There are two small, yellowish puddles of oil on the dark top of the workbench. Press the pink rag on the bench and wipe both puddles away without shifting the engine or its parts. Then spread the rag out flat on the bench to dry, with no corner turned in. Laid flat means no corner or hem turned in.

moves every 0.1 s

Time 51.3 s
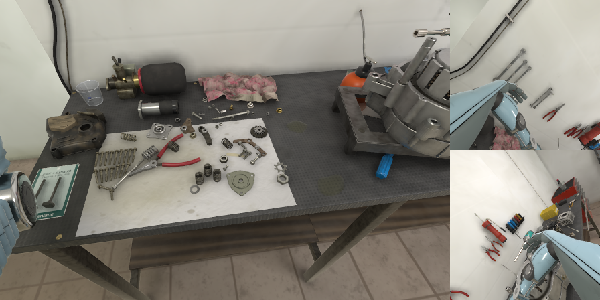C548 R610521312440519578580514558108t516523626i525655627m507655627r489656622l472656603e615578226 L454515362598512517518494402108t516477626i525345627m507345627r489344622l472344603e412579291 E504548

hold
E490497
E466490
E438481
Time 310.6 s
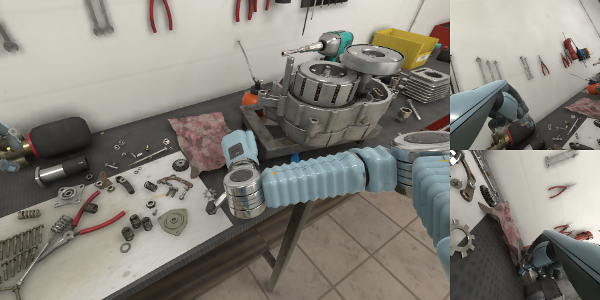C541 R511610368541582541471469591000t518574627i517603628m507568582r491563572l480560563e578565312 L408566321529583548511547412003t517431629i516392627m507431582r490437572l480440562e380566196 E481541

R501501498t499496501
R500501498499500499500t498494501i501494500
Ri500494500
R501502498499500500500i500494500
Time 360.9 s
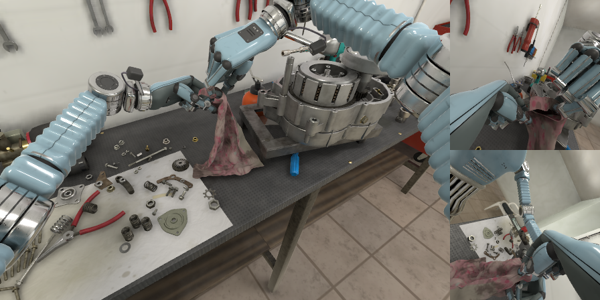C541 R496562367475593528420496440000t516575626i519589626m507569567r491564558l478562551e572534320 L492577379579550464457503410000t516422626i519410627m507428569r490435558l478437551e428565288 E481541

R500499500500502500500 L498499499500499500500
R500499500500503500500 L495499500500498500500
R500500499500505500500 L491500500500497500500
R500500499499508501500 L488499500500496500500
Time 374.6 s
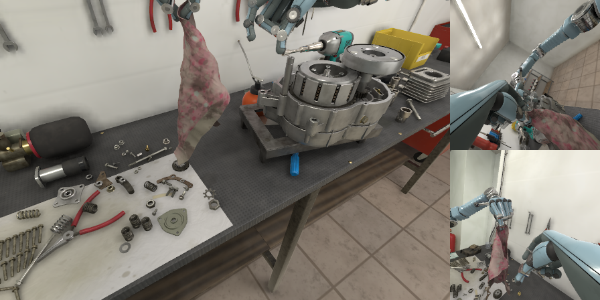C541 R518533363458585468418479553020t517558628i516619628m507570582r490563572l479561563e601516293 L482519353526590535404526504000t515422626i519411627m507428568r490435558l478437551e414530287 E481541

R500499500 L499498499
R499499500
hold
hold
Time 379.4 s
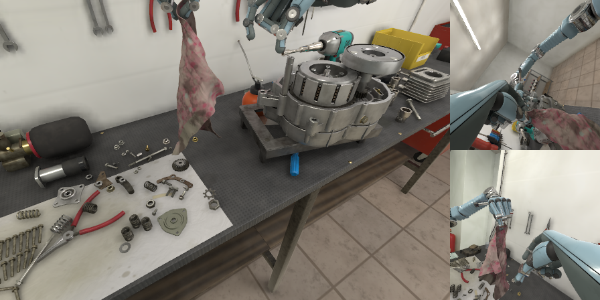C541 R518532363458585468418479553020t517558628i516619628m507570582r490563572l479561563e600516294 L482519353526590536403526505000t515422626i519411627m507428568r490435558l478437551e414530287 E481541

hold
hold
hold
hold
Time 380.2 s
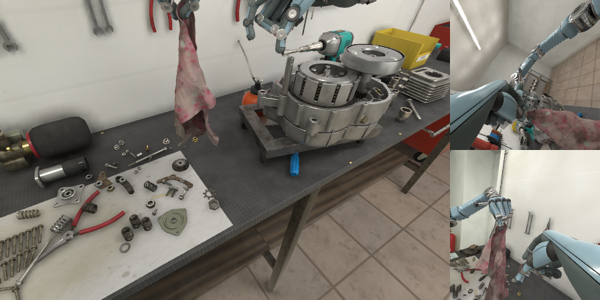C541 R518532363458585468418479553020t517558628i516619628m507570582r490563572l479561563e600516294 L482519353526590536403526505000t515422626i519411627m507428568r490435558l478437551e414530287 E481541

hold
hold
hold
hold
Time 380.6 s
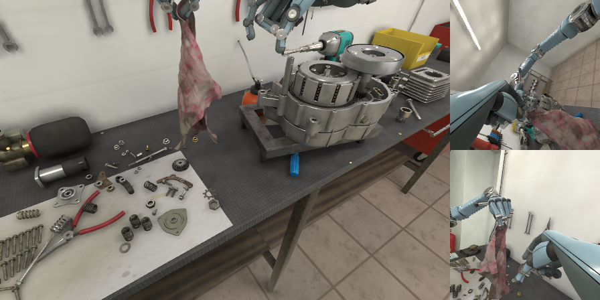C541 R518532363458585468418479553020t517558628i516619628m507570582r490563572l479561563e600516294 L482519353526590536403526505000t515422626i519411627m507428568r490435558l478437551e414530287 E481541

hold
hold
hold
hold
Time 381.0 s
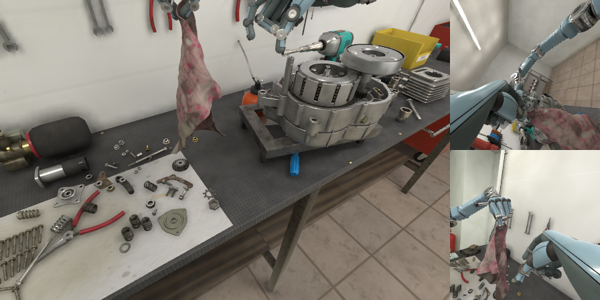C541 R518532363458585468418479553020t517558628i516619628m507570582r490563572l479561563e600516294 L482519353526590536403526505000t515422626i519411627m507428568r490435558l478437551e414530287 E481541

hold
hold
hold
hold
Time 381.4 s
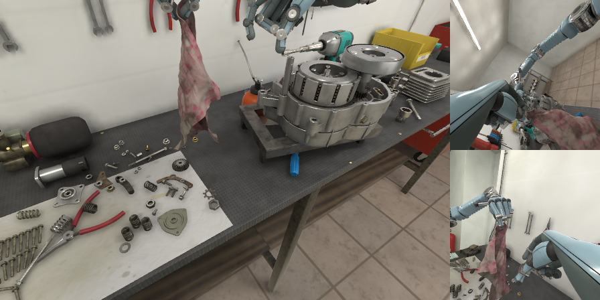C541 R518532363458585468418479553020t517558628i516619628m507570582r490563572l479561563e600516294 L482519353526590536403526505000t515422626i519411627m507428568r490435558l478437551e414530287 E481541

hold
hold
hold
hold
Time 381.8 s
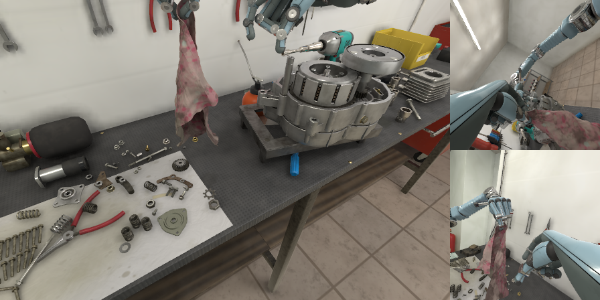C541 R518532363458585468418479553020t517558628i516619628m507570582r490563572l479561563e600516294 L482519353526590536403526505000t515422626i519411627m507428568r490435558l478437551e414530287 E481541

hold
hold
hold
hold
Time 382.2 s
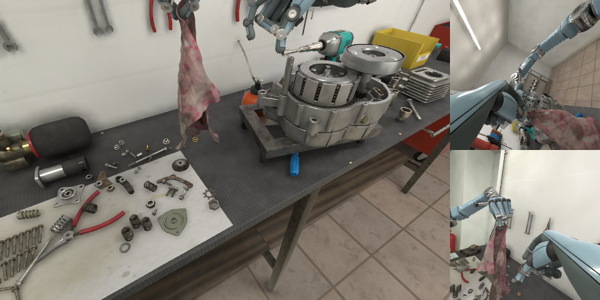C541 R518532363458585468418479553020t517558628i516619628m507570582r490563572l479561563e600516294 L482519353526590536403526505000t515422626i519411627m507428568r490435558l478437551e414530287 E481541

hold
hold
hold
hold
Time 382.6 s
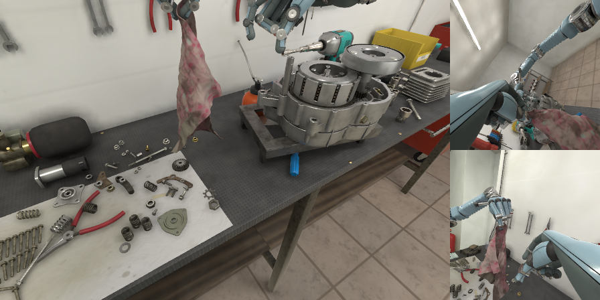C541 R518532363458585468418479553020t517558628i516619628m507570582r490563572l479561563e600516294 L482519353526590536403526505000t515422626i519411627m507428568r490435558l478437551e414530287 E481541

hold
hold
hold
hold
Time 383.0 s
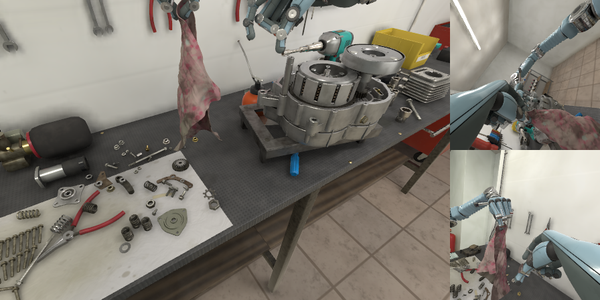C541 R518532363458585468418479553020t517558628i516619628m507570582r490563572l479561563e600516294 L482519353526590536403526505000t515422626i519411627m507428568r490435558l478437551e414530287 E481541

hold
hold
hold
hold
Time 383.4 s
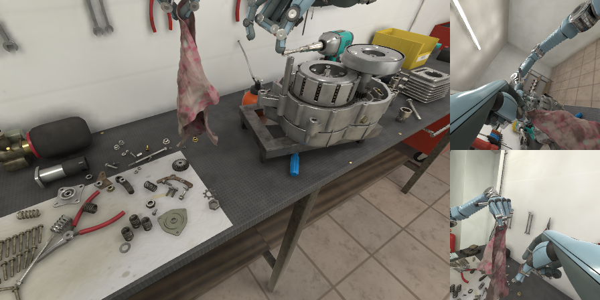C541 R518532363458585468418479553020t517558628i516619628m507570582r490563572l479561563e600516294 L482519353526590536403526505000t515422626i519411627m507428568r490435558l478437551e414530287 E481541

hold
hold
hold
hold
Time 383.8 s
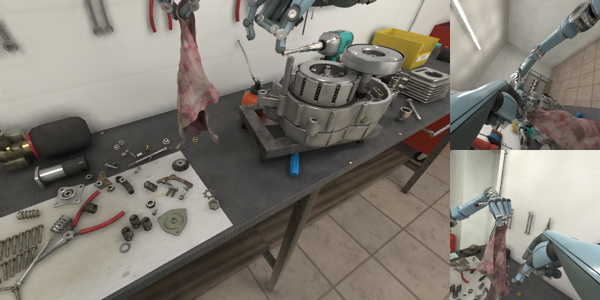C541 R518532363458585468418479553020t517558628i516619628m507570582r490563572l479561563e600516294 L482519353526590536403526505000t515422626i519411627m507428568r490435558l478437551e414530287 E481541

hold
hold
hold
hold
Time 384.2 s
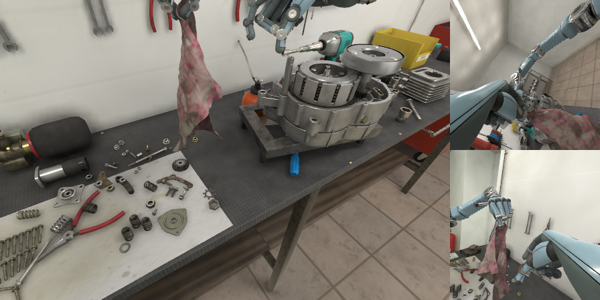C541 R518532363458585468418479553020t517558628i516619628m507570582r490563572l479561563e600516294 L482519353526590536403526505000t515422626i519411627m507428568r490435558l478437551e414530287 E481541

hold
hold
hold
hold
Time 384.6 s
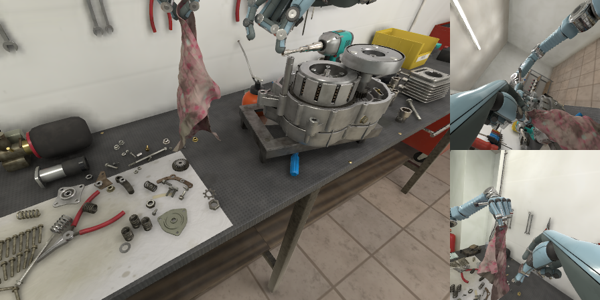C541 R518532363458585468418479553020t517558628i516619628m507570582r490563572l479561563e600516294 L482519353526590536403526505000t515422626i519411627m507428568r490435558l478437551e414530287 E481541

hold
hold
hold
hold
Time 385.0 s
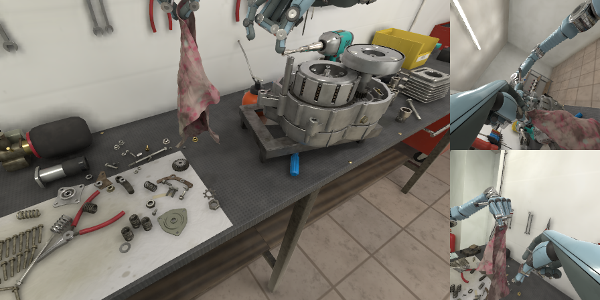C541 R518532363458585468418479553020t517558628i516619628m507570582r490563572l479561563e600516294 L482519353526590536403526505000t515422626i519411627m507428568r490435558l478437551e414530287 E481541

hold
hold
hold
hold
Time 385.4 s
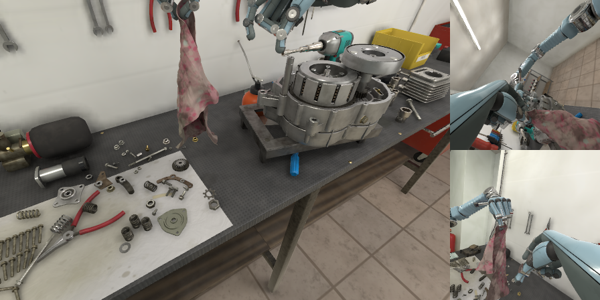C541 R518532363458585468418479553020t517558628i516619628m507570582r490563572l479561563e600516294 L482519353526590536403526505000t515422626i519411627m507428568r490435558l478437551e414530287 E481541

hold
hold
hold
hold
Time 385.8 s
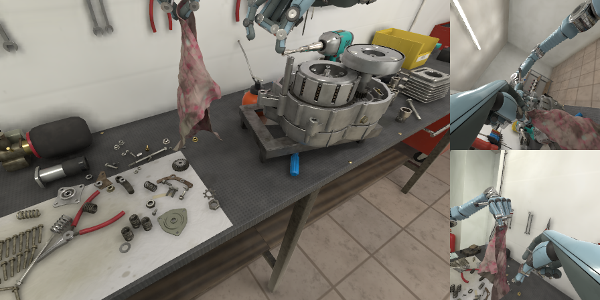C541 R518532363458585468418479553020t517558628i516619628m507570582r490563572l479561563e600516294 L482519353526590536403526505000t515422626i519411627m507428568r490435558l478437551e414530287 E481541

hold
hold
hold
hold
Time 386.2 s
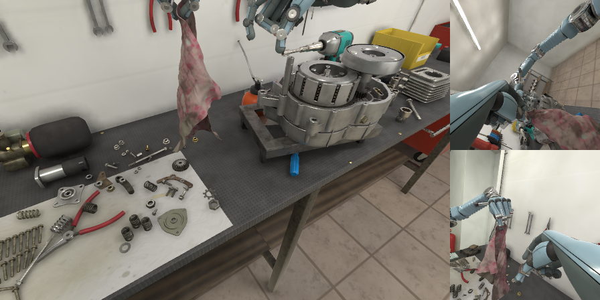C541 R518532363458585468418479553020t517558628i516619628m507570582r490563572l479561563e600516294 L482519353526590536403526505000t515422626i519411627m507428568r490435558l478437551e414530287 E481541

hold
hold
hold
hold
